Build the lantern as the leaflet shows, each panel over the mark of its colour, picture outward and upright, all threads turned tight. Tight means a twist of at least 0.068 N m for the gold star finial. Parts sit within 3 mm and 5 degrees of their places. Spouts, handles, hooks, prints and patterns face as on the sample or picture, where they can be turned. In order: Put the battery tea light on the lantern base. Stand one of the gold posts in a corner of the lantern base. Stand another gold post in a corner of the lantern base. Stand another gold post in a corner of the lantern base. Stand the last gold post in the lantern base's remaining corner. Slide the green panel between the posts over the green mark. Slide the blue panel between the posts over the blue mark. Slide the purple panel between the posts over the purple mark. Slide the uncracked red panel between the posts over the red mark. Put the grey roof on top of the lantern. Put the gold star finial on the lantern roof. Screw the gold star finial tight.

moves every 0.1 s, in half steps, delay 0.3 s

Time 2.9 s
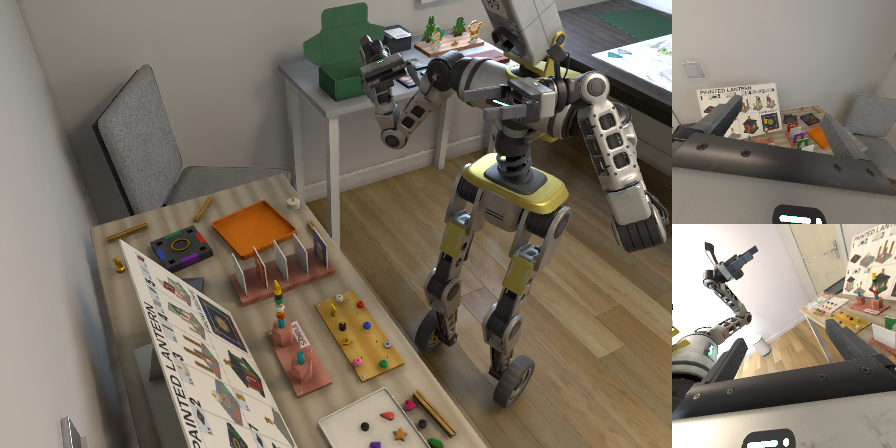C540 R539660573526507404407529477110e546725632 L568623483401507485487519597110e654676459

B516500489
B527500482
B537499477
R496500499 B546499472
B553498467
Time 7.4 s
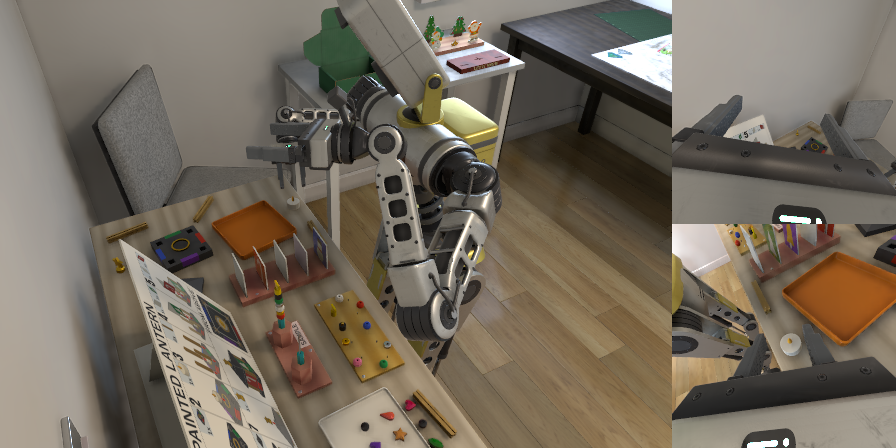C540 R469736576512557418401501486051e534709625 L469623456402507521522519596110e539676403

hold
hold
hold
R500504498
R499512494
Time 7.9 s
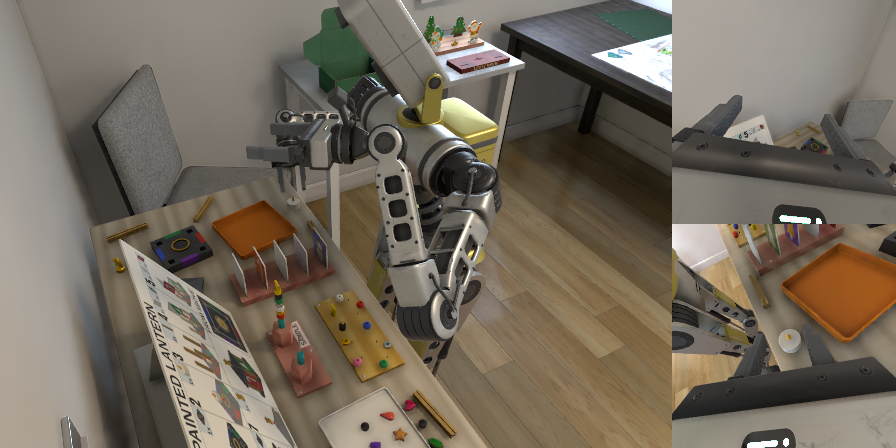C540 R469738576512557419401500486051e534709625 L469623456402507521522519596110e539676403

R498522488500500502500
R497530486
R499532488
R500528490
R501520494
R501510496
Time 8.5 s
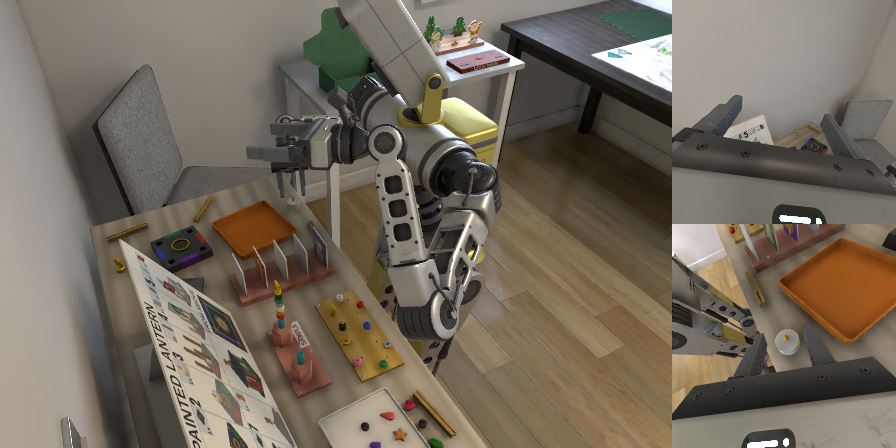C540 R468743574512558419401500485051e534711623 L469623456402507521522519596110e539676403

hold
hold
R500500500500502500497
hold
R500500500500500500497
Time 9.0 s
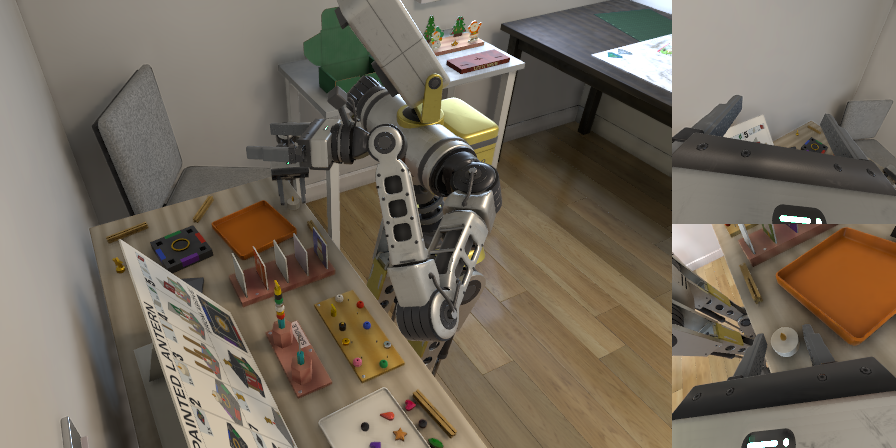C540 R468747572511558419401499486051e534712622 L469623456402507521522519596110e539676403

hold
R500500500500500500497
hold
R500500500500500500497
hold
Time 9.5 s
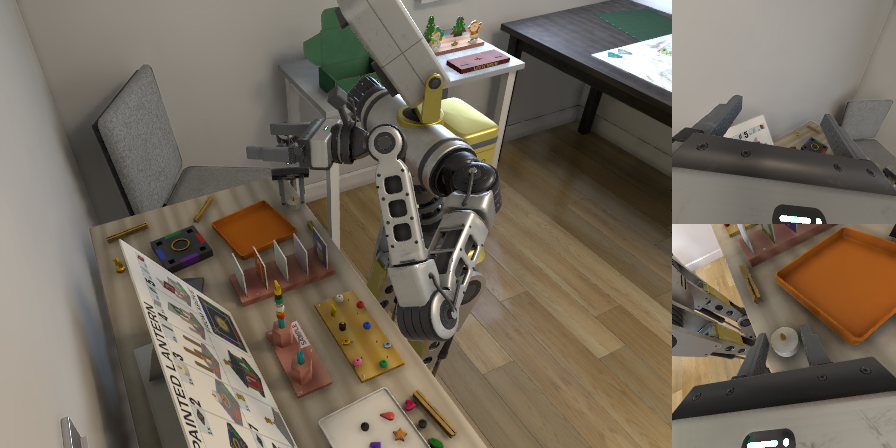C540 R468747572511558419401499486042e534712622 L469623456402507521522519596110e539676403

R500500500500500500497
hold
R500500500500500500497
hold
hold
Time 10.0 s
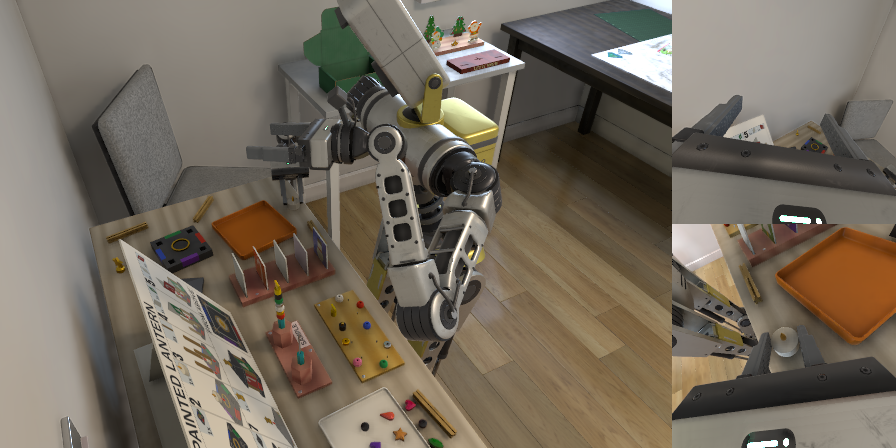C540 R468747572511558419401499486036e534712622 L469623456402507521522519596110e539676403

hold
R500494500
R496486499
R483476489500502500500
R467470478500506500500
R445468463500508500500
R428468450500510500500
R416474442500514500500
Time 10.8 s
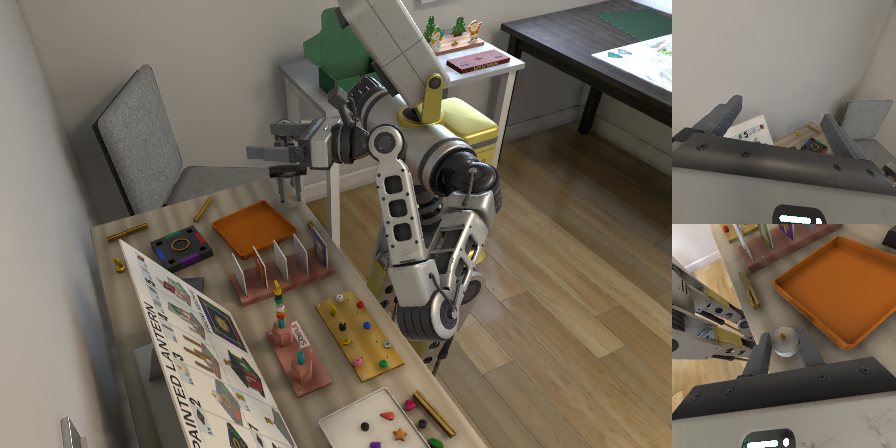C540 R465742570509558419401500488036e531712623 L469623456402507521522519596110e539676403

R410480439500516500500
R407486438498514500500e417516475
R405490438498514500500e417514466
R405492436500516500497e418510462
R407494436500516502500e421508457
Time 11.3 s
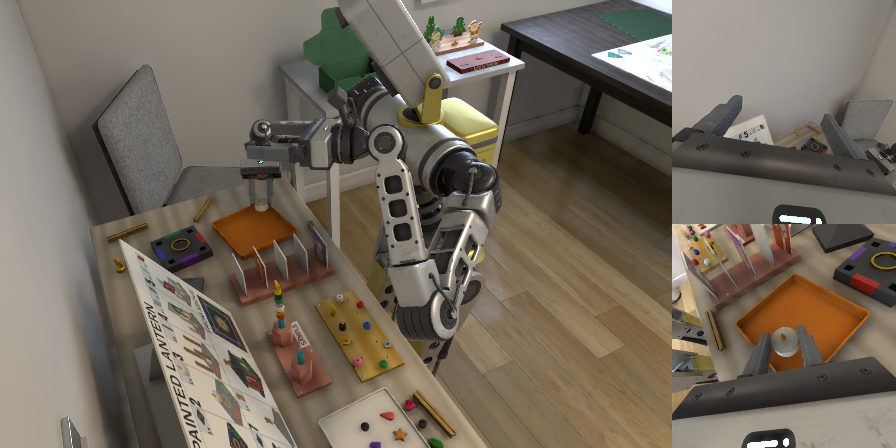C540 R442736554500557418400500500036e510715620 L469623456402507521522519596110e539676403

R407498436500516502500e424506451
R407500436500516500500e426504442
R407504438500514500500e429502435
R410506439500514500500e435498434
R423508447500514500500e448496439
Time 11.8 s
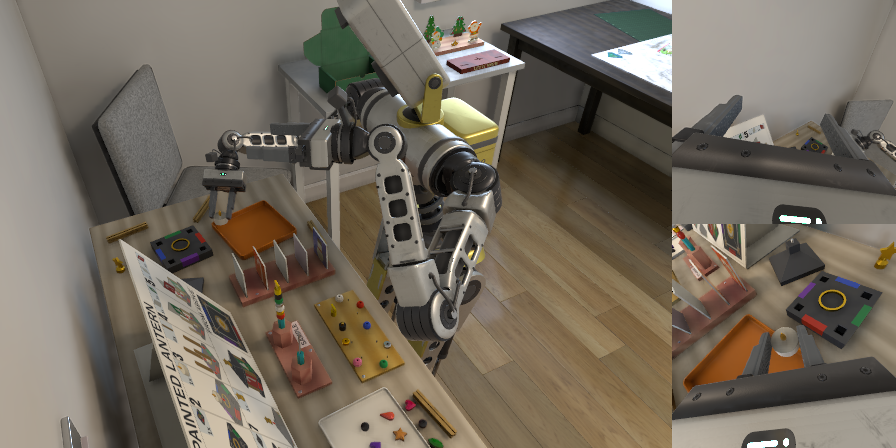C540 R416734537489557419401500514036e488717607 L469623456402507521522519596110e539676403

R440508457500512502500e463496451
R462508473500508502500
R479506486500506500500
R491508494
R497508496
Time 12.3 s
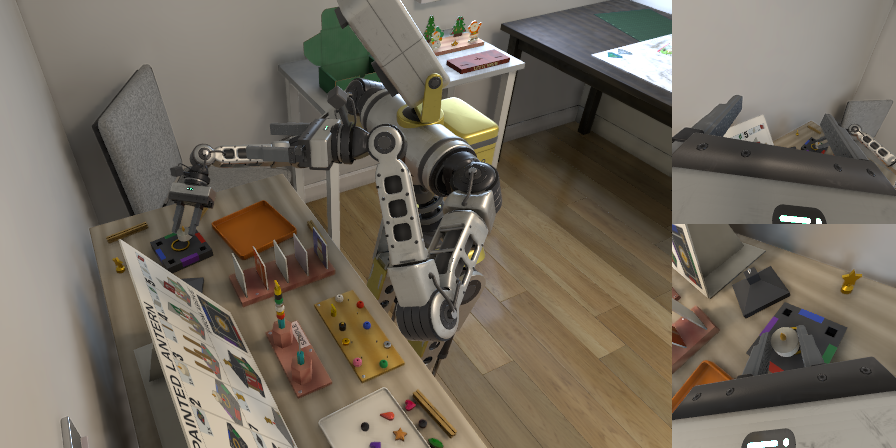C540 R397736525480557421403500524036e475716593 L469623456402507521522519596110e539676403

R500508500
hold
R502502500
hold
hold
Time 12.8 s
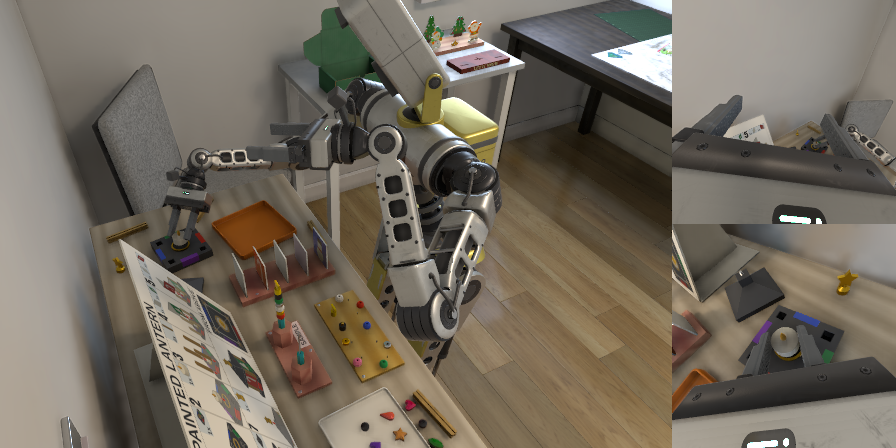C540 R396737524479558421403500526036e475716592 L469623456402507521522519596110e539676403

hold
R498502500
R498504500
R498506498
R497510496
R498512498
R500512500
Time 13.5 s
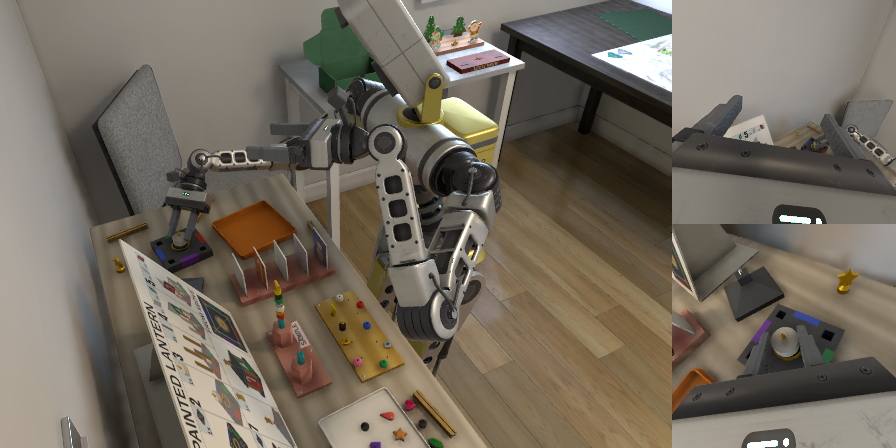C540 R396738524479558421403500525036e475716592 L469623456402507521522519596110e539676403

R500510500
R500508500
hold
R500502500
hold
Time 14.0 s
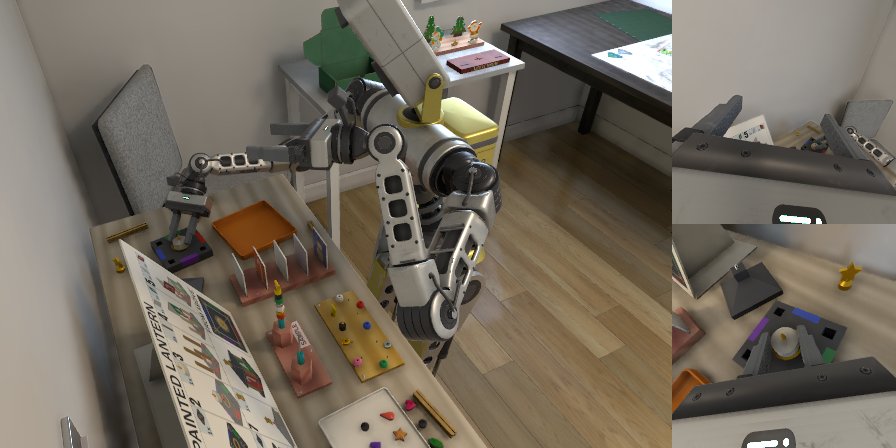C540 R396741523479557421403500525036e475716591 L469623456402507521522519596110e539676403

hold
R500502500500500500515
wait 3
R500492500
R501482504
R506470509500500500497
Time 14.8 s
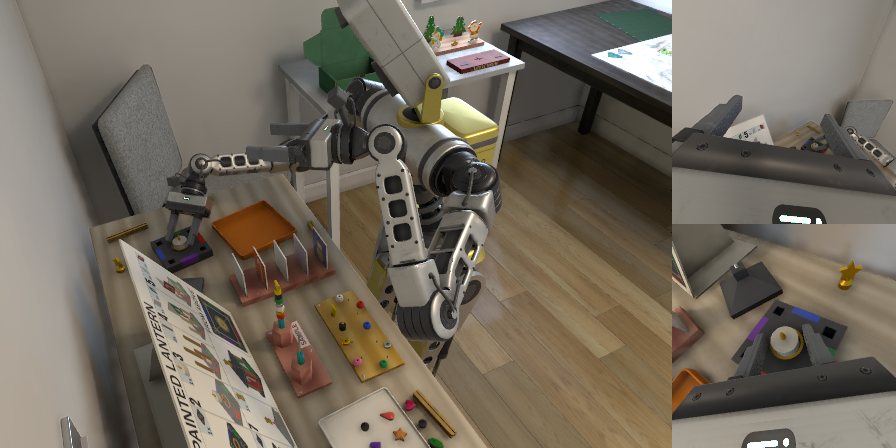C540 R396741523479557421403500526051e475717591 L469623456402507521522519596110e539676403

R515460515500498500500
R539460520500492500497
R571474526500486500500e536506544
R596486527500480500497e551512548
R606492529500476500500e556508554
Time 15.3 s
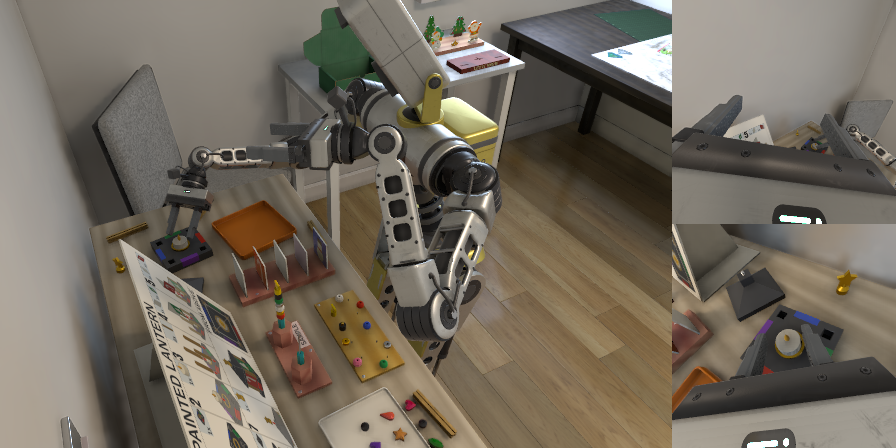C540 R398734526480557421403500524046e476715596 L469623456402507521522519596110e539676403

R611496530500474500497e561502555
R612500529500476500500e564500550
R613502531500476498497e567498547
R613504531498474498500e568496541
R613506531500474500497e571494536
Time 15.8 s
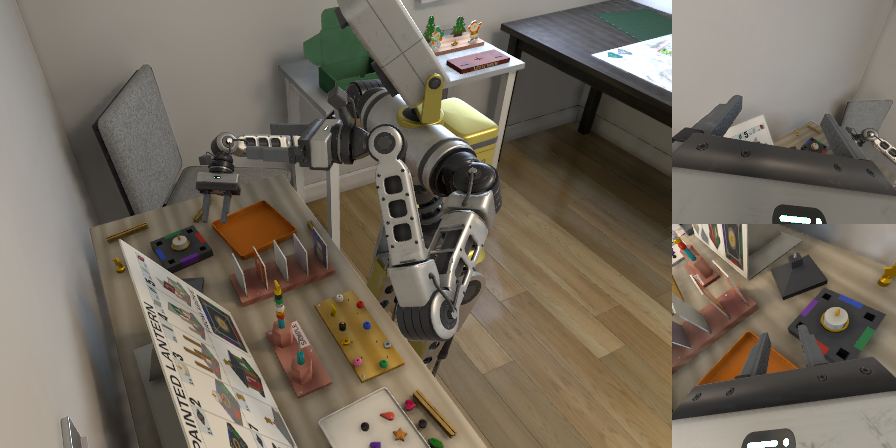C540 R425731534496558418400499505040e493717611 L469623456402507521522519596110e539676403

R613508531500474500500
R611512530500476498500
R611516532500476498500
R607522531500474500500
R600528528500474500500
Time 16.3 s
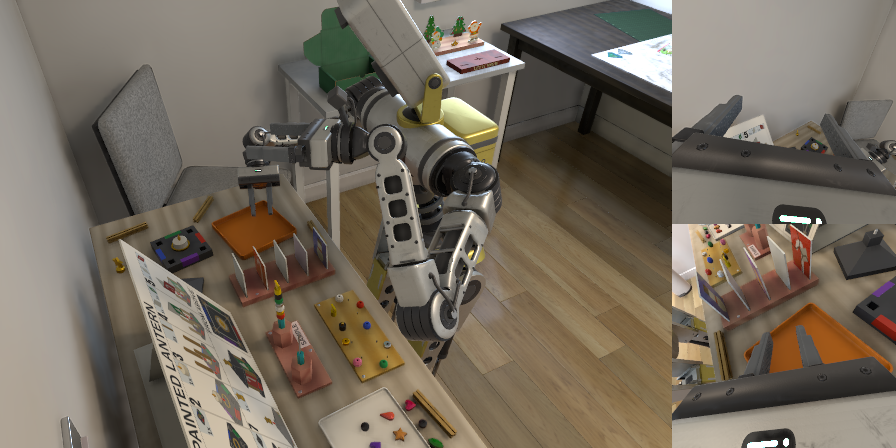C540 R456732542514558420402499482034e513715621 L469623456402507521522519596110e539676403

R579526524500478498500
R550520516500484498500
R526516507500490500500
R509514502
R500510502
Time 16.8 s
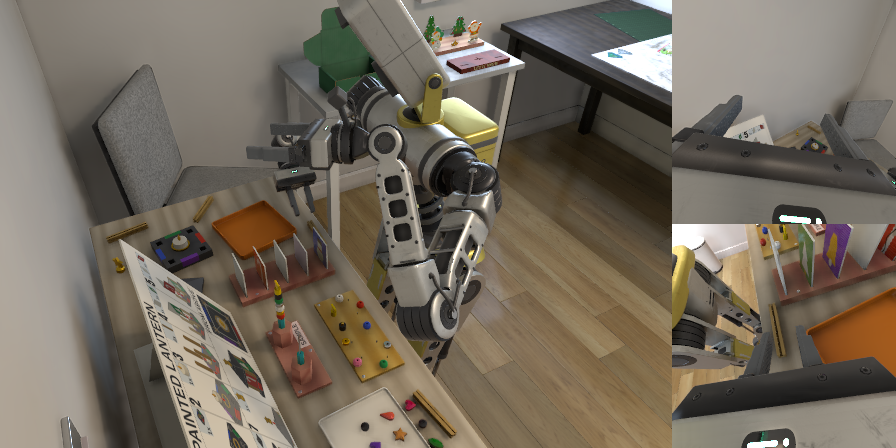C540 R482738549531558424408500462034e529711624 L469623456402507521522519596110e539676403

R498506500
hold
hold
hold
R499508494
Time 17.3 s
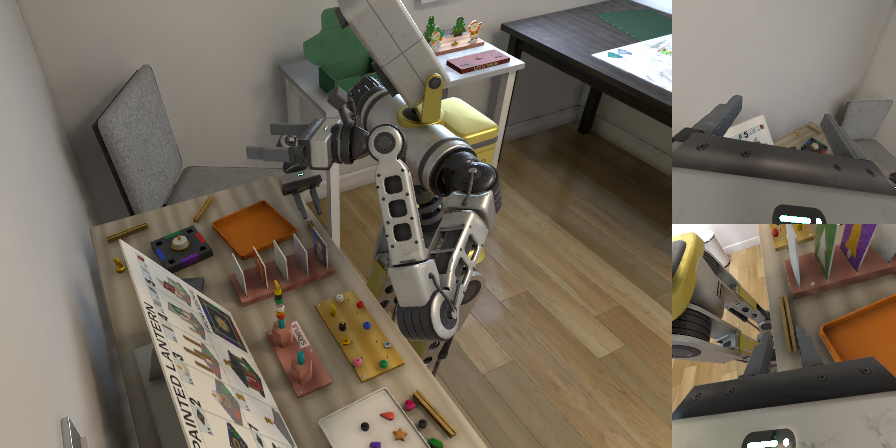C540 R484741550533558425409500459034e530711624 L469623456402507521522519596110e539676403

R498516488
R499526486500500498500
R501530487
R500524492e501514487
R501516496
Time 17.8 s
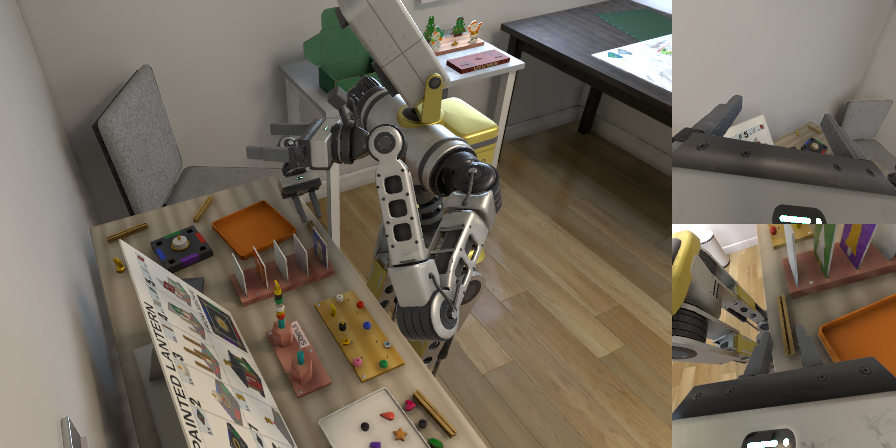C540 R483744548534557425409500459034e529712623 L469623456402507521522519596110e539676403

hold
R500502500
R500500500500500500467
hold
R500500500
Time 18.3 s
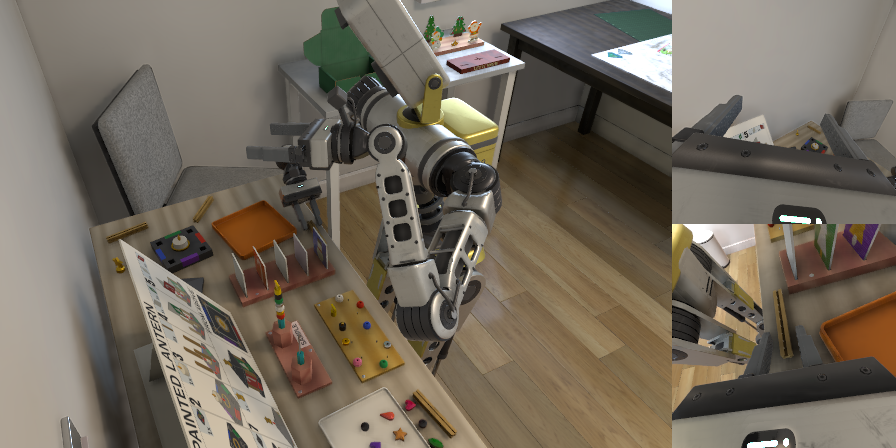C540 R484748546534557425409500459034e529714621 L469623456402507521522519596110e539676403

hold
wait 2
R500492500
R498482500502500502500
R496462501507498505500
R494440499512498508500
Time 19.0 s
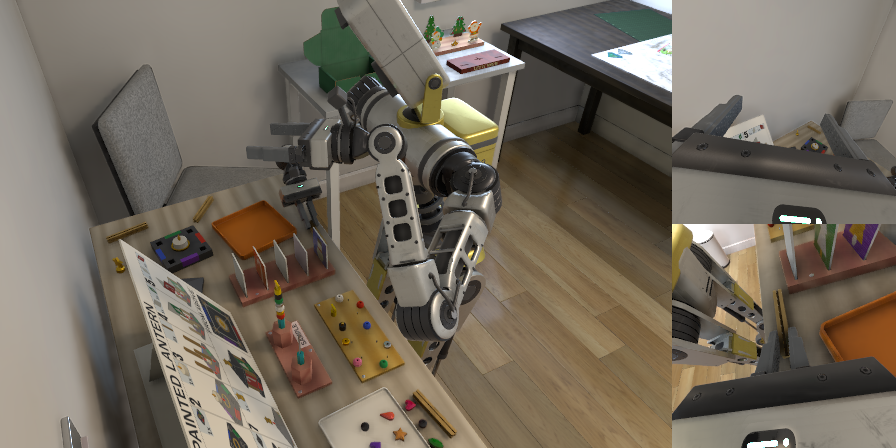C540 R484748546534557425409500459014e529714621 L469623456402507521522519596110e539676403

R485420499517498511500
R475408497523498513500
R464406495526496515500
R456410493526496515500
R449420490525498513500
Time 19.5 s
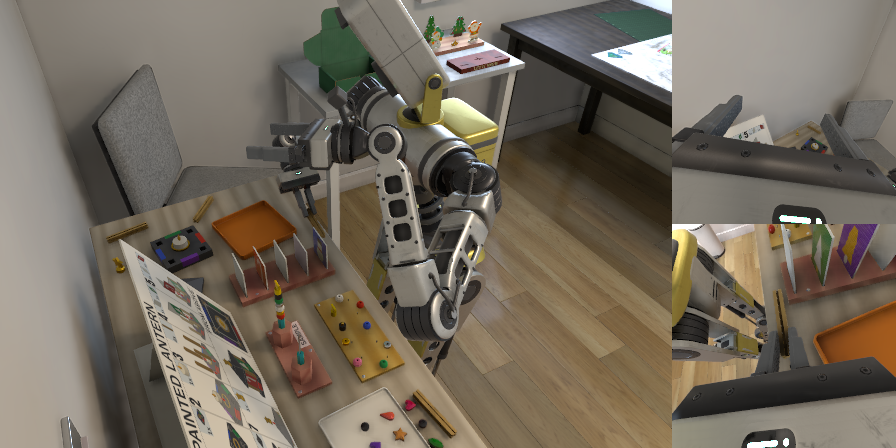C540 R481733546530568433409499458014e518709627 L469623456402507521522519596110e539676403

R444432487523498513500
R448446488519498512500
R459462490512498510500e437410501
R464474493509498506500e457424499
R464478493509500506500e462468485
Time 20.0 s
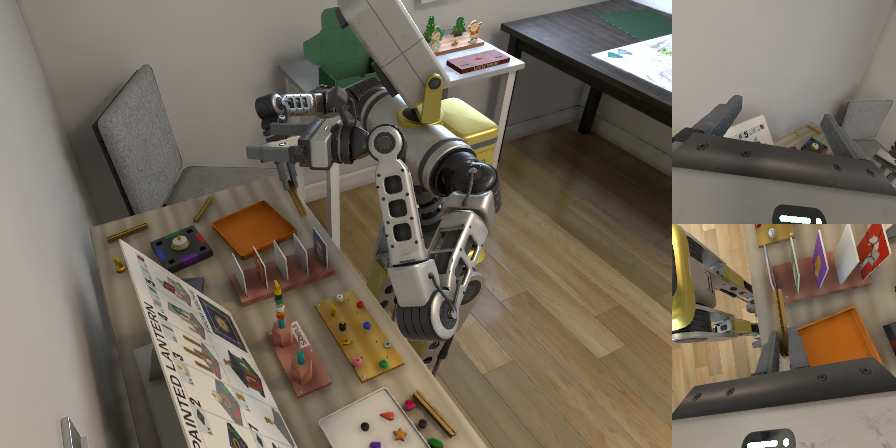C540 R468711544522586453411497454014e485687630 L469623456402507521522519596110e539676403

R464478493509500506500e460510467
R461476492512498508500
R442472488517498511500
R425468483521498514500
R412468478524498515500e426492411
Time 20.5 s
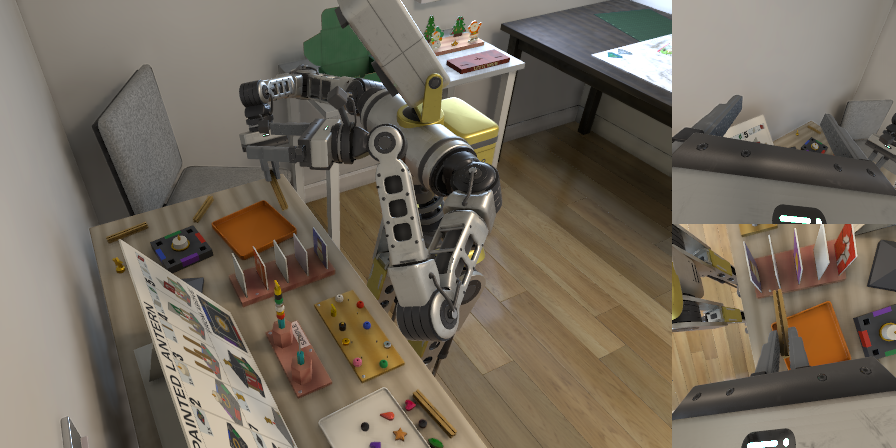C540 R458704543517591463412497453014e473681623 L469623456402507521522519596110e539676403

R401472476526498517500e434462422
R395478477528496517500e444444430
R393486476528496519500e453436432
R389498476528496519500e464442438
R389508476526496519500e469442433
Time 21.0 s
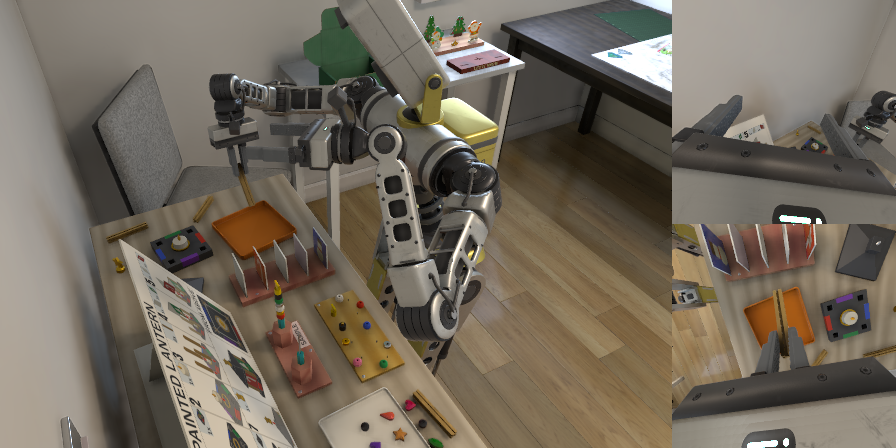C540 R435696537506599484413497450014e455677601 L469623456402507521522519596110e539676403

R391518476526496519500e475442432
R393528478528496519500e482448424 Le500500500
R399542478526496519500e487470419
R406554481526496519500
R421564486526496519500
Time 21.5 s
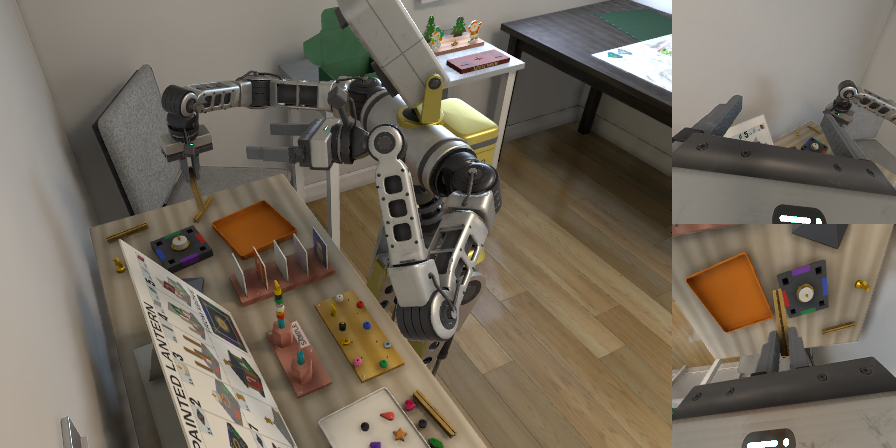C540 R405697531490599512415498447014e447661581 L469623456402507521522519596110e539676403

R440570488526496519500
R460566492526494517500
R474556495523494513500
R485540499517496511500
R492526500510498508500
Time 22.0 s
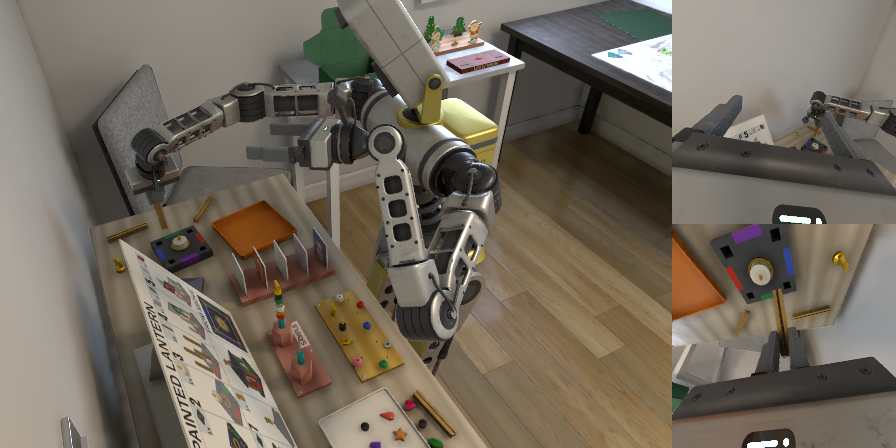C540 R384712528474589537417499444014e446664560 L469623456402507521522519596110e539676403

R498518500505500503500
R500514500
R500510498
hold
R500502500
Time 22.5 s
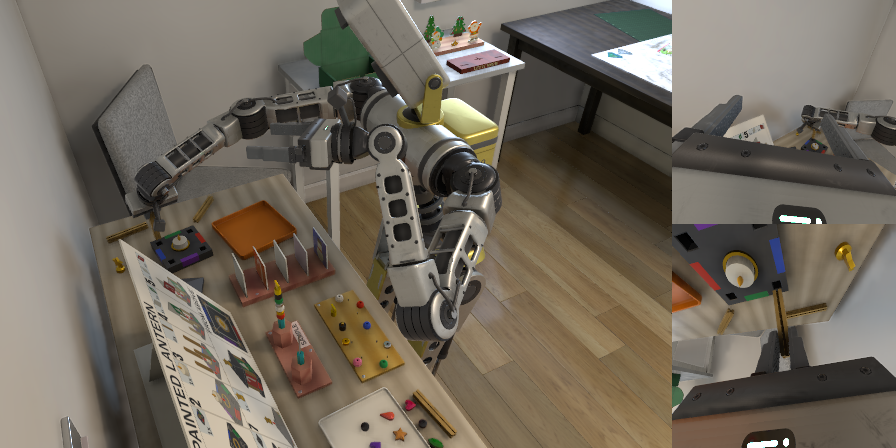C540 R381721528467582547418500443014e447668555 L469623456402507521522519596110e539676403

hold
hold
R502504500
R502506498
R502508498
R502512498500500502500
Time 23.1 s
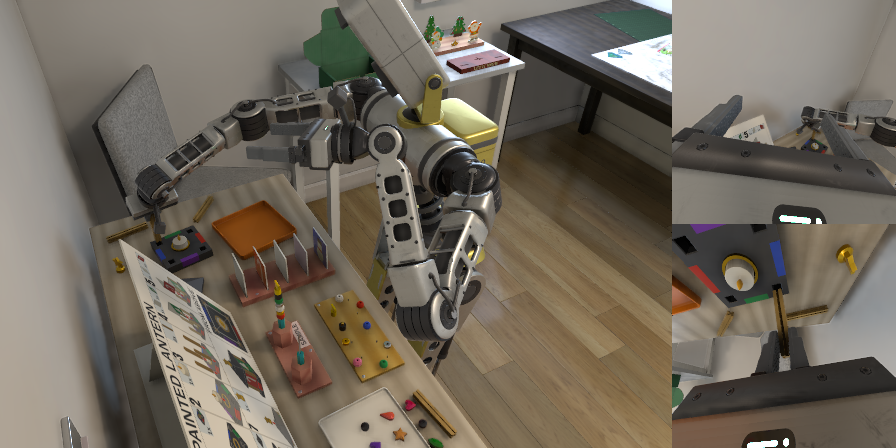C540 R381722528467582547418500443014e447668555 L469623456402507521522519596110e539676403

R502516500
R500520500
R500524500
R502528500
R502532500
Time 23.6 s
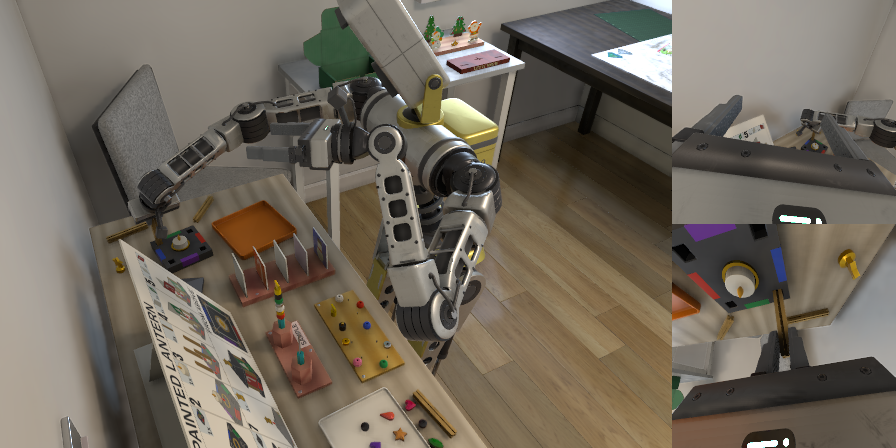C540 R381725527467582547418499443014e448670554 L469623456402507521522519596110e539676403

R500532500
R500532500
R500538500497498496500
R500540500
hold
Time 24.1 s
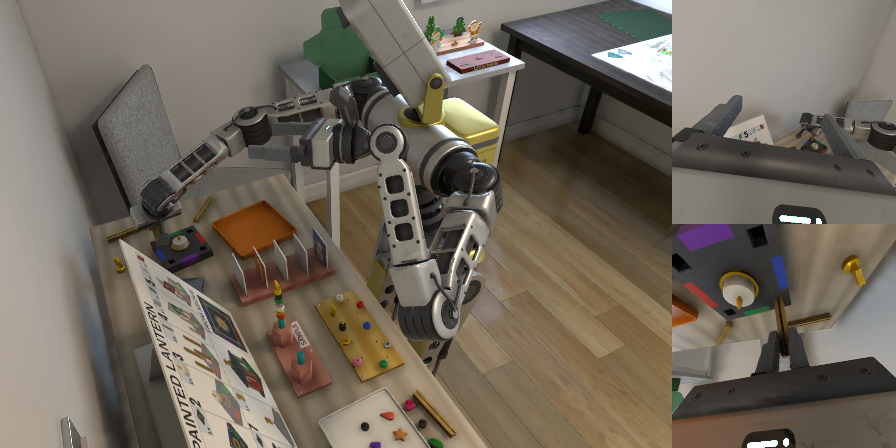C540 R381729527466581548418499443014e448672552 L470623456402507521522519596110e539676403

hold
R500546500
R500552500
hold
R500552502
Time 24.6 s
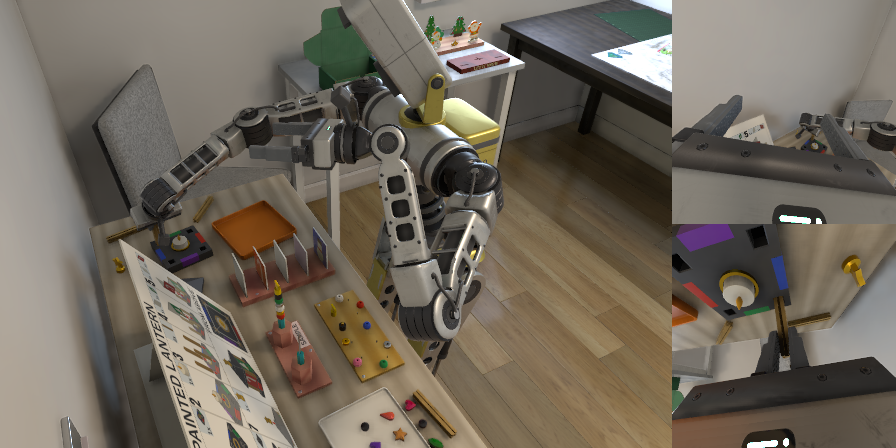C540 R381729527465580548418499443014e448672552 L470623456402507521522519596110e539676403

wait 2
R500536502
R500520502
R500510502
R500502500497500495518
R502500500
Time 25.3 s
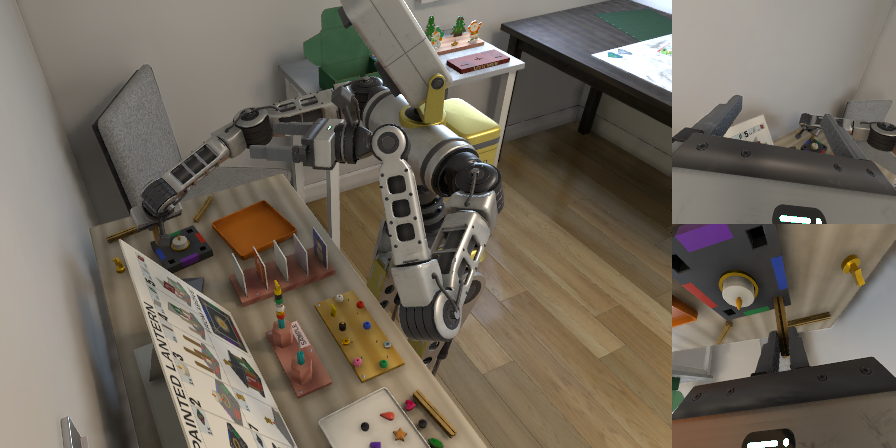C540 R381729527465580548418499443014e448672553 L470623456402507521522519596110e539676403

hold
hold
R500498500
R500492500
R502484498
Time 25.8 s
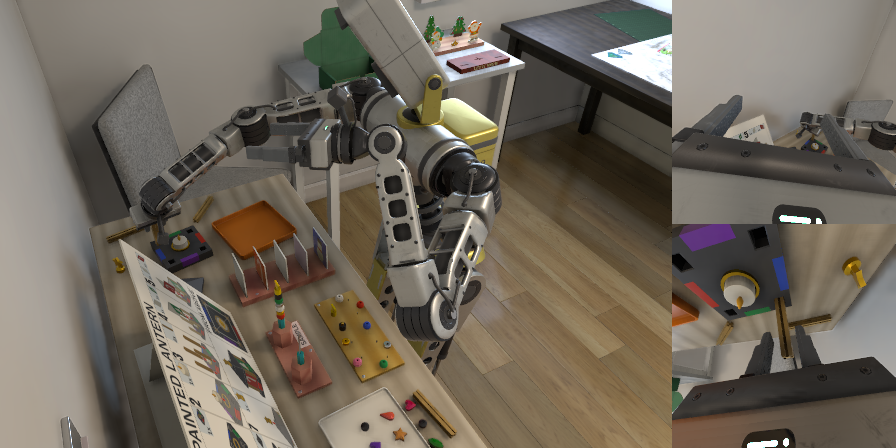C540 R382729527467582547418500443032e448671553 L469623456402507521522519596110e539676403

R502470498
R504458499498500500500
R508458511489504498500
R513470524483506497500
R516482537476510495500
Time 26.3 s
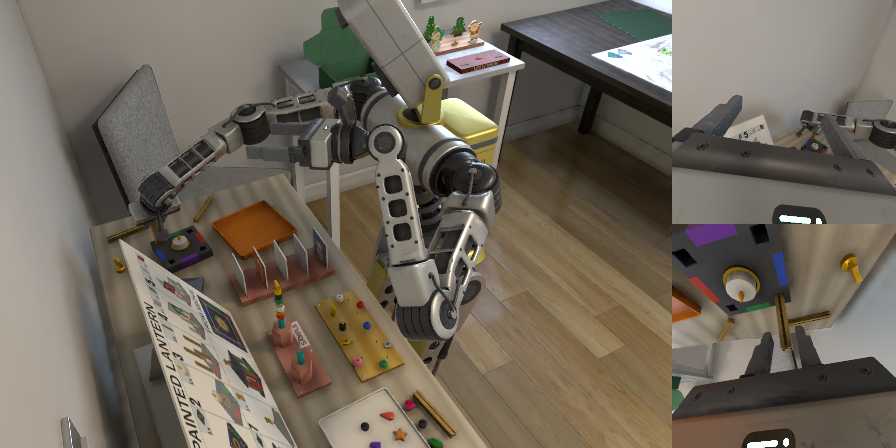C540 R382724527467582547418500443032e447668555 L469623456402507521522519596110e539676403

R520494547470514492500
R521500551466516493500
R523504552464514493500
R523504552464514493500
R523506550466516493500
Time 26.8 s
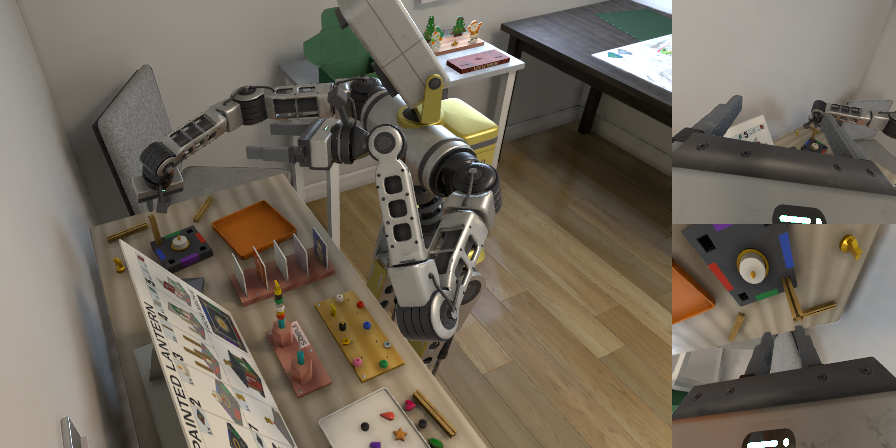C540 R386718536474592531413492451032e446666578 L469623456402507521522519596110e539676403

R521508551465514491500
R521508551465514491500
R521510551466514493500
R521514549466514493500
R521516549466514493500
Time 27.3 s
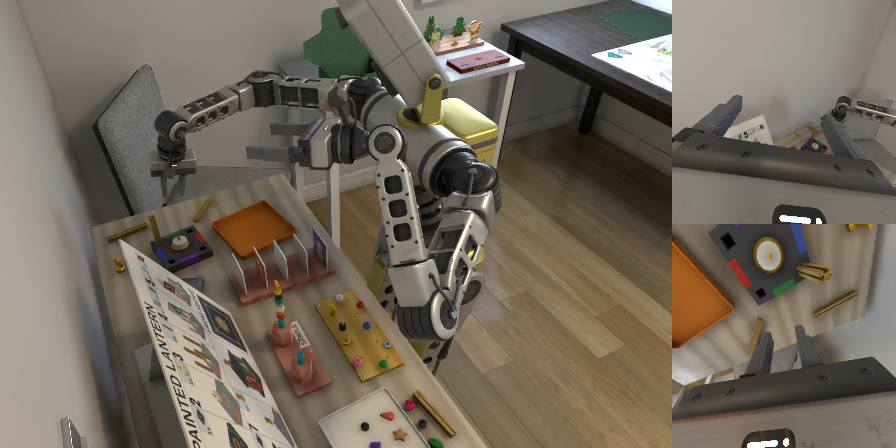C540 R392719550482598501407484468032e454668603 L469623456402507521522519596110e539676403

R520518547465514491500
R520520547463514491500
R518524545464516493500
R517528543466514493500
R517530541466514493500
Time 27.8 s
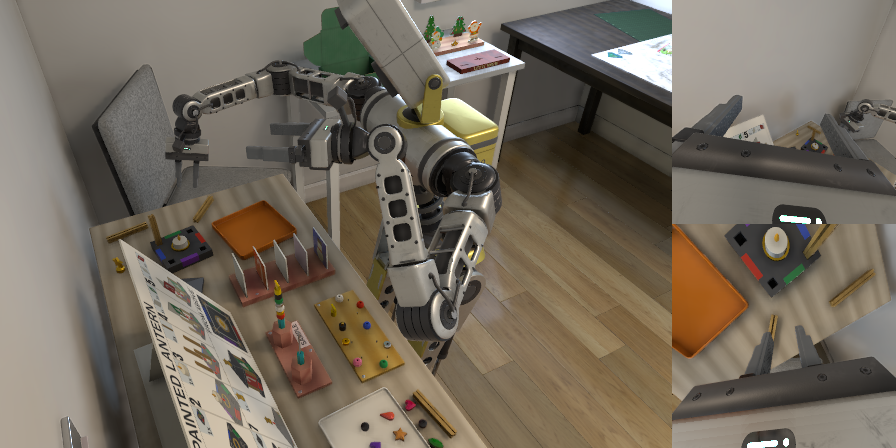C540 R398723563487595470402483487032e467669620 L469623456402507521522519596110e539676403

R516534537466514493500
R515536534466514493500
R511536524464514493500
R508532517463514491500
R505528513468514492500
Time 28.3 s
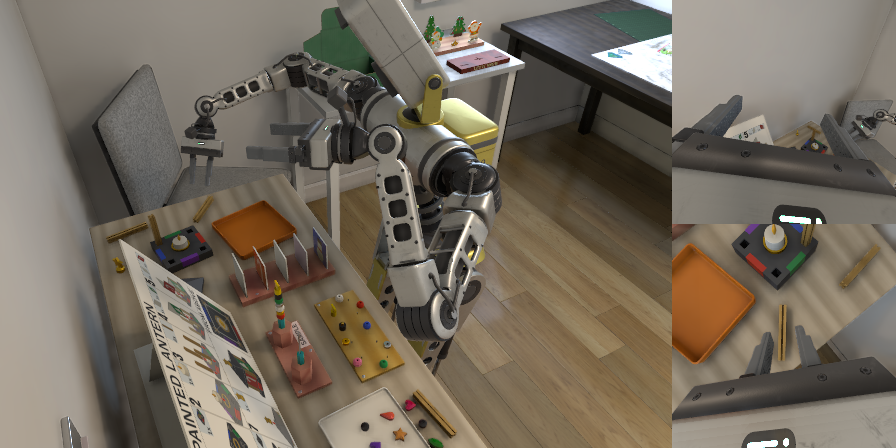C540 R403731575486581443401488506032e477668629 L469623456402507521522519596110e539676403

R504522507470514494500
R501514504476510495500
R500508502485506497500
R500508500
R500510500
